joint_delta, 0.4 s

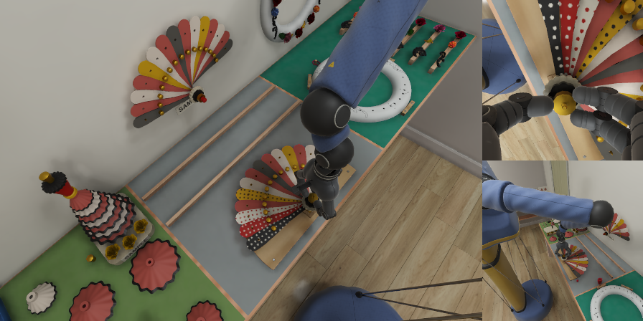R joints 79 34 -124 123 -59 -29 -162, 473 -154 851, 1 0 -100, 91 -41 1, 20, tips 0 -22 158, 15 21 160, -15 20 160. Torso joints 915. Base. Camera 377 166 1590, 40 -32 -86, -72 -69 -8

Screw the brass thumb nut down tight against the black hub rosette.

R487501514495488497663496t500502499i500496499m500498499 B500500500
